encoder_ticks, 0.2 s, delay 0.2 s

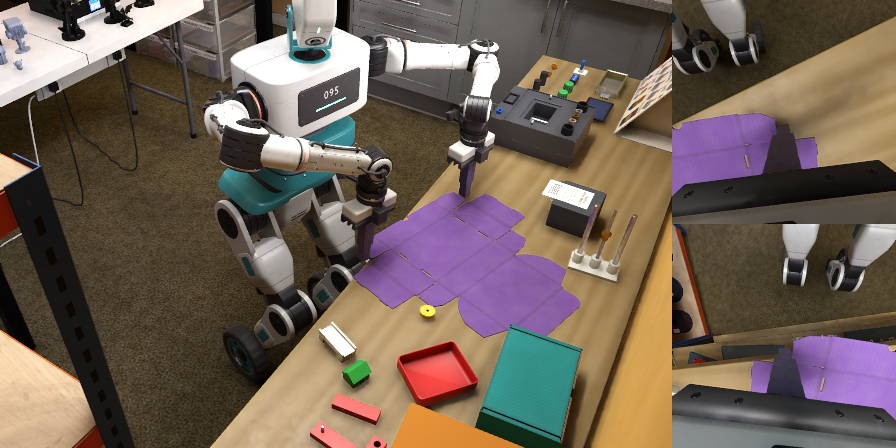R joints 114 29 -119 111 104 -71 75, 406 -127 22, -1 -5 -100, 3 100 -5, 0. L joints 87 55 -86 115 -93 94 -123, 412 253 23, 0 6 -100, 3 100 6, 0. Torso joints 280. Base. Camera 1157 -957 1064, -54 53 -65, 68 73 2
3343,2377,695,3308,3232,1242,2904,0,3033,2679,1064,3354,988,3121,653,0,280,0,0,2048

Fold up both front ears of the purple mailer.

3327,2363,695,3300,3223,1251,2914,0,3021,2667,1060,3352,977,3111,665,0,280,0,0,2048
